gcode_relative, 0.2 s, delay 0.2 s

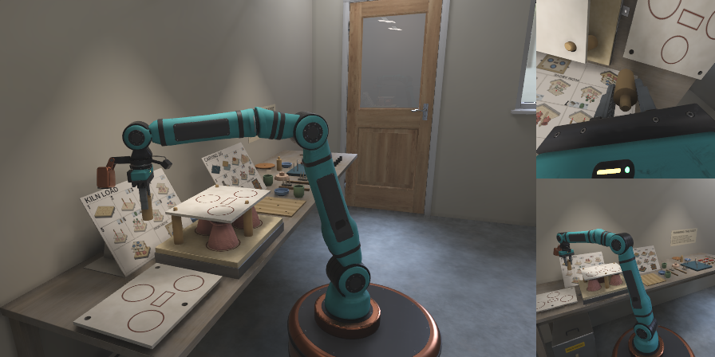R 760 150 245, 1 0 -100, -10 99 0, 33. Base. Camera 354 1319 648, 0 -96 -27, -100 0 -3

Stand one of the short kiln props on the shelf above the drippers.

G91 G1 X-18.9 Y-24.1 Z13.0 A0.0 B0.0 C0.0 S0.3
